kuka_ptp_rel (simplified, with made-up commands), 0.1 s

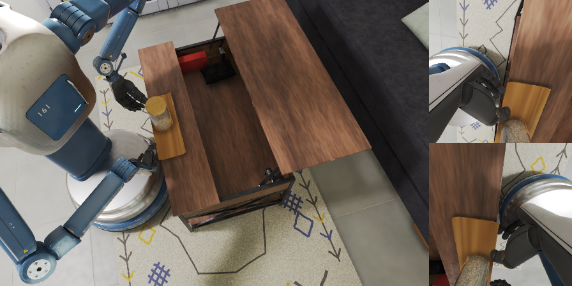R joints 28 30 -86 117 46 -60 156, 278 144 534, -27 90 -34, 5 -34 -94, 45, tips 21 35 177, 30 103 179, 5 99 178, -18 99 172, -39 102 155. L joints -28 76 -83 135 -48 -66 -67, 62 361 538, 86 2 -51, 51 1 86, 41, tips 21 -35 176, 29 -97 178, 6 -98 178, -18 -99 172, -39 -101 155. Torso joints 235. Camera 917 -209 1830, -27 36 -89, 87 49 -7

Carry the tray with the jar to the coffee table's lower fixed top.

R: PTP_REL {A1 0.01, A2 -0.05, A3 0.03, A4 -0.05, A5 0.02, A6 0.01, A7 -0.03}
R: GRIP(41.3)
R: SET_index({index_x 0.5, index_y -1.9, index_z -0.9})
L: PTP_REL {A1 -0.04, A2 0.05, A3 -0.01, A4 0.06, A5 -0.06, A6 -0.05, A7 0.01}
L: GRIP(42.1)
